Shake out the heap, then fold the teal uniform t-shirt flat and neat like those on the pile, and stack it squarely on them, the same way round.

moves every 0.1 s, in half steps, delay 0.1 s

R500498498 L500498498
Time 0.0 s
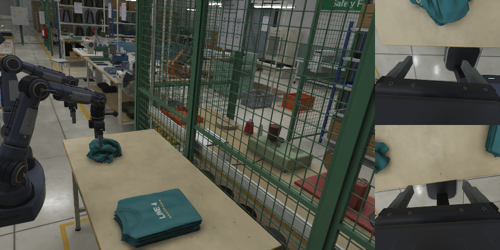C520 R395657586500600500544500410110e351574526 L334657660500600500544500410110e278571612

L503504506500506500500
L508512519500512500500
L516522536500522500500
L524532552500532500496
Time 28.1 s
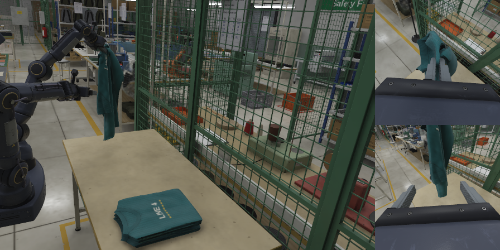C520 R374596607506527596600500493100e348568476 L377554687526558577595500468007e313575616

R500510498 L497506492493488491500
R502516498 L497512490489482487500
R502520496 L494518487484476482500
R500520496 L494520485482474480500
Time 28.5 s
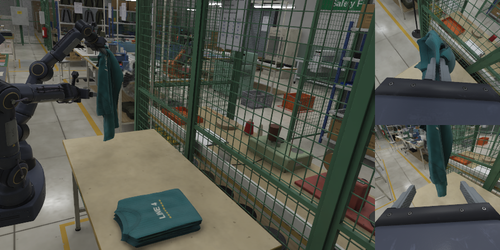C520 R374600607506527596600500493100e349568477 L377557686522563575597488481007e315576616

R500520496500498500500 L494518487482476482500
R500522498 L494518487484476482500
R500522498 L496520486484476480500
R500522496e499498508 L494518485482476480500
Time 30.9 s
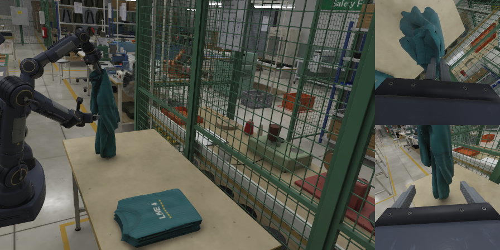C520 R376630606502527596600501498100e355568489 L375583670530589533518460590007e299574620

R500510496 L499506494493490491500
L500502496495494494500
hold
hold
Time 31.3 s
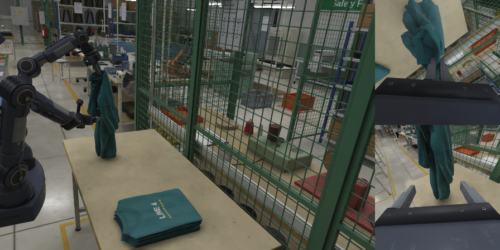C520 R377631606502527596600501498100e355568490 L375584669533589531512463592007e297573620

hold
hold
hold
L500496496
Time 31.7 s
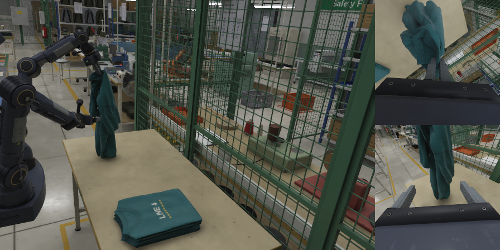C520 R377631606502527596600501498100e355568490 L375584669533589531512463592007e297573620

hold
hold
L498498496
hold
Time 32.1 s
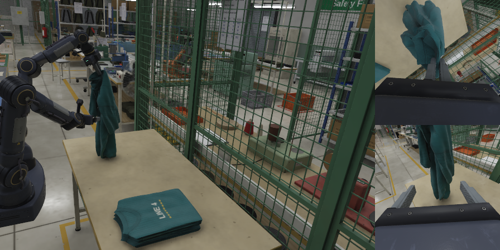C520 R377631606502527596600501498100e355568490 L375584669533589531512463592007e297573620

hold
hold
hold
hold
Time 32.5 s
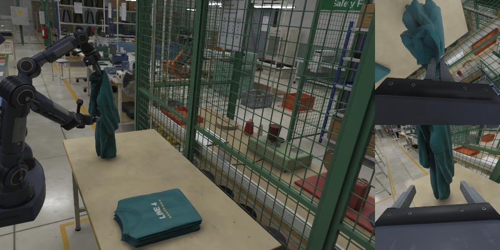C520 R377631606502527596600501498100e355568490 L375584669533589531512463592007e297573620

hold
hold
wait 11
R497504492492498501497 L501498494
R498508484484498500500 L507498489
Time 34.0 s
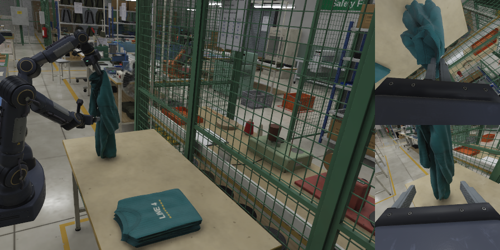C520 R376631606502528596600501498100e355568490 L375584669533589531512463592007e297573620

R500510480480500500500 L508496485500498498500
R498510482478502500500 L508496485500498496500
R502508482478502500497 L509496487
R502508482478502500500 L509496487
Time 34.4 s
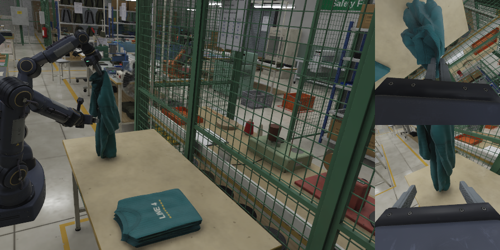C520 R376633603502542591600501498094e354568485 L378584666534589531511463592007e298573619

R502508484476502501500 L510498485500498496500
R500508484476502501497 L510498485
R500510482472502499500 L510496483
R502512480466502500500 L514498480498498496500
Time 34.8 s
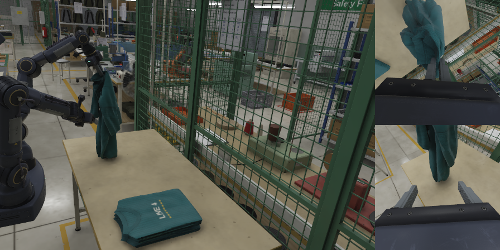C520 R377635599502558582600501497091e349567486 L380584664535588531510463592007e299573619

R504510481462504500500e467492532 L516498480
R502510484462504500496e470494540 L516496480500498496500
R501506488468508502500 L516496478500498496500
R503504492474516503497 L516498478498498496500
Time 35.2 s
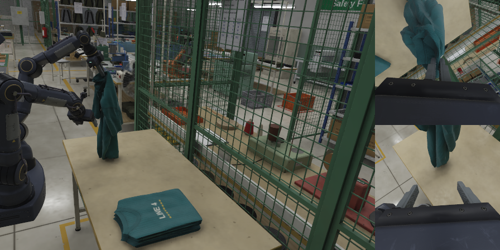C520 R378638596504578563600500494087e343566493 L384584660537588531508464593007e300573618

R504500498482524502500 L516498478498498496500
R504496502488532503500 L516496480500498496500
R507492505490536503500 L516496480500498496500
R507492507492536503495 L516496478500498496500
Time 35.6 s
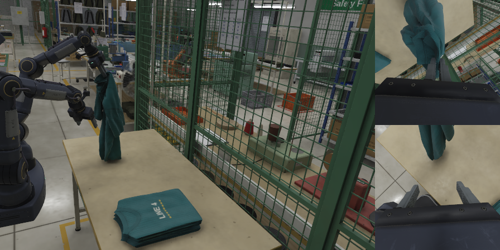C520 R379638596513585551596501474084e337566500 L388584656538587530506465593007e302573618

R507492511492534503500 L514498480500498496500
R507490511492534503500 L514498480498498496500
R508490513492536503500e461508551 L514496480498498496500
R508490513494536501496e460512553 L516496480500498496500
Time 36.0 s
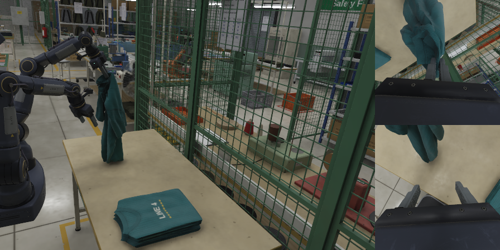C520 R381636599523588540586501449079e329567509 L391584652540587530504466594007e303573617

R504488516500534498500 L516498480500498496500
R506488517503534494500 L516498478498498496500
R506486521507536489500 L516496478
R505486524507532489500 L514496480500500496500
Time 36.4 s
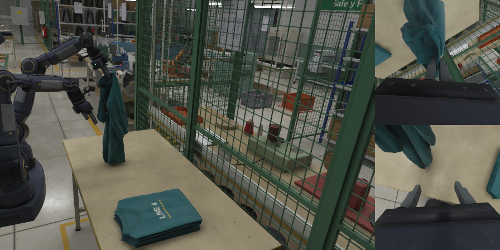C520 R383633603535588532569499428075e321570519 L395584648542586529503467594007e305573616

R502490516505522493500 L508496485500500496500
R500496504502508498497e505500506
R500498498500500498496e525492489
R501494506504508496500e508500503 L505498491
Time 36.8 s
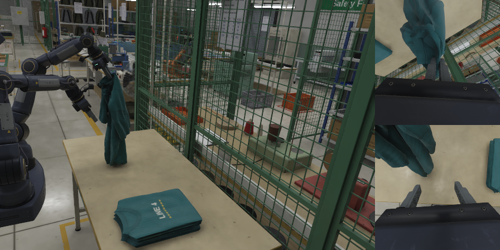C520 R383632606543585529559498419075e320571521 L397583646543585529502467594007e305573616

R500488520505524493500 L510498485500498498500
R500488520503524494500 L509498487
R499496508502510496500e505502509 L501498494
Re523492491
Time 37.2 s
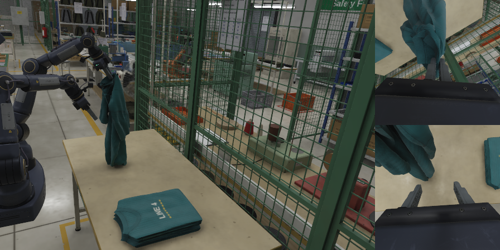C520 R384630610550583525548498412071e318573526 L398583644543585529501467594007e307573616

R502494502502506498500 L503496490500498498500
R500488518505520493500 L508496485498498496500
R497484530507528491496 L512498485
R498484534507530491500 L512498483
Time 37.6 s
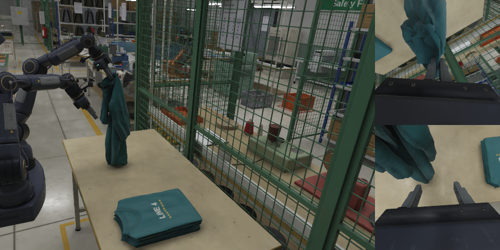C520 R384629613555580522539498408071e316576532 L400583642544585528500468595007e308573615

R501488528505526491495 L510496485500498498500
R500490518503520494500 L509496487500498496500
R497492510504512496500 L505498489
hold
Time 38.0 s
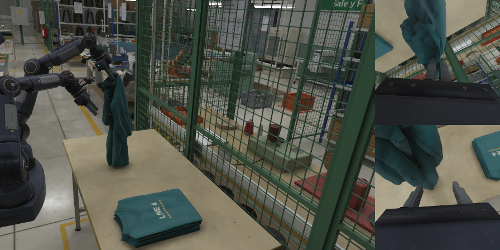C520 R384627619563577514521500402066e313582540 L402583640545584528499469595007e309573615

R500498498500500500500
hold
hold
hold
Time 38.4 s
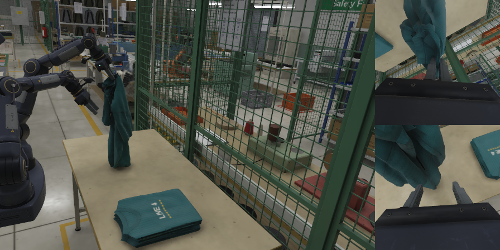C520 R384626620563576513521500402066e314582541 L402583640546584528499469595007e309573615

L498496496
hold
hold
hold
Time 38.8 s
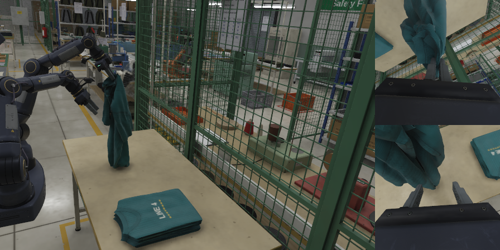C520 R384626620563576513521500402066e314582541 L402583640546584528499469595007e309573615

hold
hold
hold
hold
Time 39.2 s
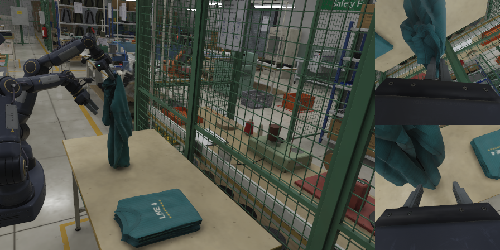C520 R384626620563576513521500402066e314582541 L402583640546584528499469595007e309573615

hold
hold
hold
hold
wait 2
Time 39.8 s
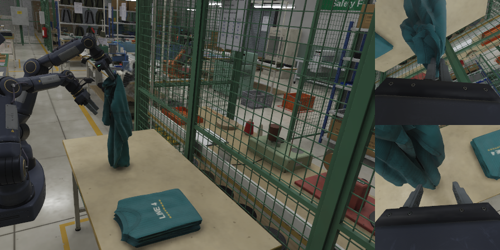C520 R384626620563576513521500402066e314582541 L402583640546584528499469595007e309573615

hold
R500496496501500494500
R504496496503500490500
Re503494494
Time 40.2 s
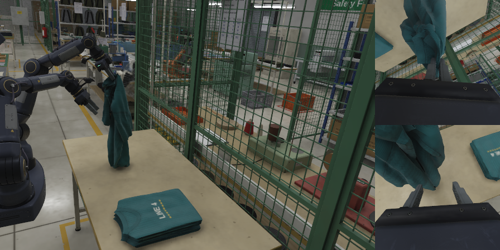C520 R384626620566574514521500402066e312582540 L402583640546584528499469595007e309573615

Re521488492
R502498496500500500495e523488491
R506496497501500492500e508494495
R514494496504500481492e494500497
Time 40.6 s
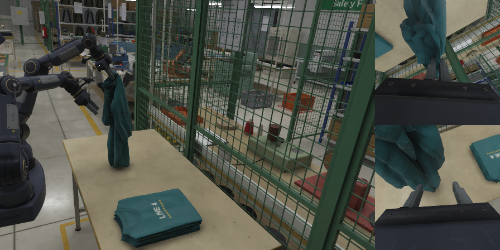C520 R386626619568572514521500402066e315580538 L403583640546584528499469595007e309573615

R520494498506500477500e490502497
R526492499506500477492e494502501
R532492500505500475500e498504504
R534494502505500475500e493508511
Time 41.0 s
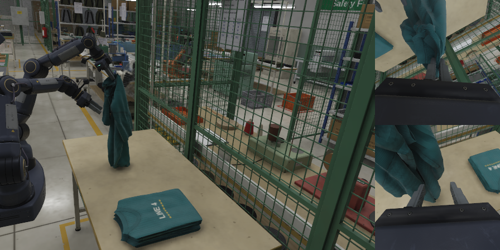C520 R391625620580558517521500402055e314581538 L402583640546584528499469595007e309573615

R536494502506500477500
R536494502506500479500
R543500503504500485500
R551506506503500492497
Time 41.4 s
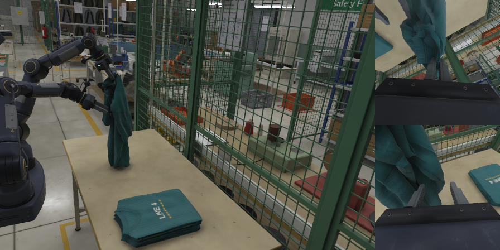C520 R400624621587545518521500402055e312584542 L402583640546584528499469595007e309573615

R555512508501500494500
R553514508502500496500
R543512507502500496500
R535508504
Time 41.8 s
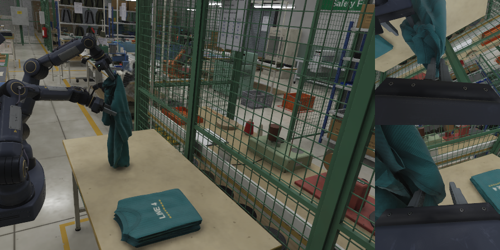C520 R412627623589541518520500402052e317587548 L402583640546584528499469595007e309573615

R518506502
R506502499
hold
hold
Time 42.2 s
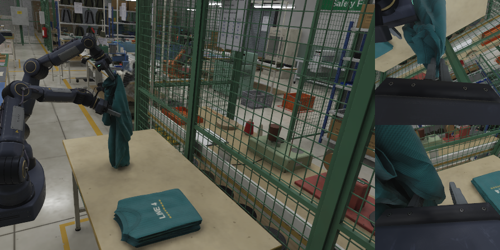C520 R415628624589541518520500402052e318588550 L402583640546584528499469595007e309573615

hold
hold
R500496496
hold
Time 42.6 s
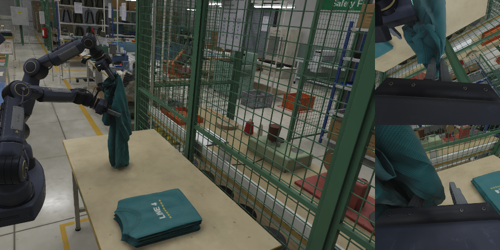C520 R415628624589541519520500402052e319588550 L402583640546584528499469595007e309573615

R500498496
hold
hold
hold
hold
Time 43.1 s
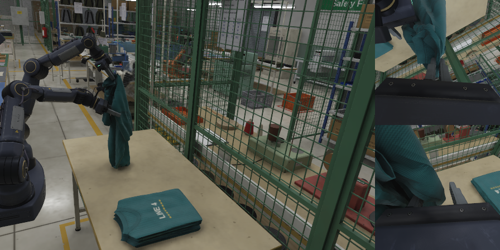C520 R415628624589541519520500402052e319588550 L402583640546584528499469595007e309573615

hold
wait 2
R500498496500500500483
hold
hold
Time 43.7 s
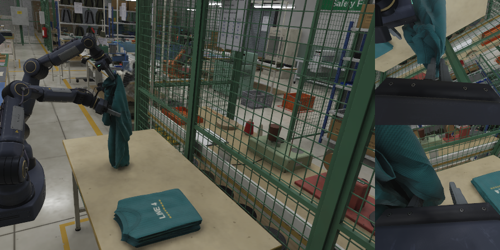C520 R415628624589541518520500402052e319588550 L402583640546584528499469595007e309573615

hold
hold
hold
R498498498500500500482
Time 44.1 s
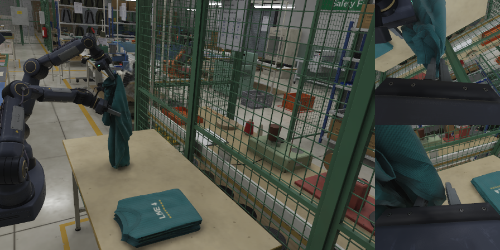C520 R415628624589541518520500402035e319588550 L402583640546584528499469595007e309573615

hold
hold
R500498496
R500498496502500498491
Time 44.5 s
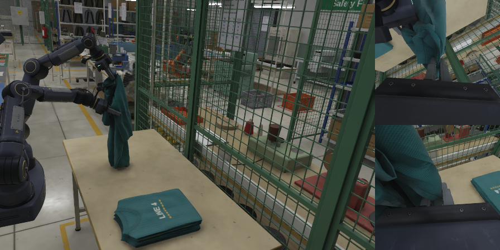C520 R415628624589541518520500402017e319588550 L402583640546584528499469595007e309573615

R500498496502500498491
R498498496500500500495
hold
hold
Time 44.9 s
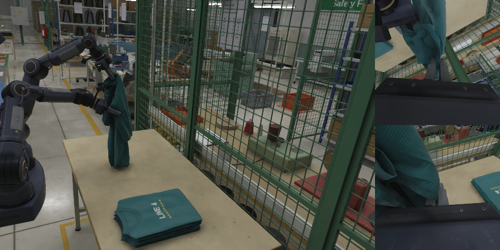C520 R415628624589541519520500402003e318588550 L402583640546584528499469595007e309573615

hold
hold
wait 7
R500496498 L500496496
R500486498e504490502 L500486496e507492505
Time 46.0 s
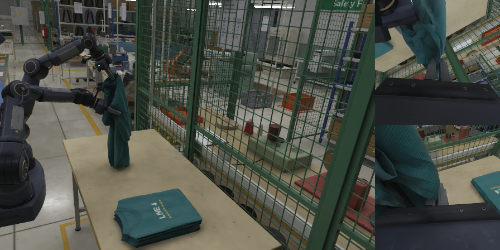C520 R415628624589541519520500402003e318588550 L402583640546584528499469595007e309573615

R500472496e502472502 L500470496e505476506
R498456496e502460500 L498456496e504462502
R498452496e502458500 L498450496e506460499
R498456496e502460502 L498454496e506460499
